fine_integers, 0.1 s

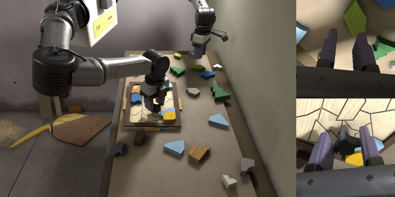R 420 -309 66, 0 0 -100, 54 84 0, 41. L 523 85 94, 0 0 -100, -23 -97 0, 27. Base. Camera 622 -1013 653, -24 75 -61, 95 30 0
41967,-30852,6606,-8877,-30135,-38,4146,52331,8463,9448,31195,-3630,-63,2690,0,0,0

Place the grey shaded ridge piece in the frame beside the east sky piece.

41966,-30852,5806,-8876,-30144,-40,3533,52329,8466,9448,31195,-3629,-65,2690,3,5,0
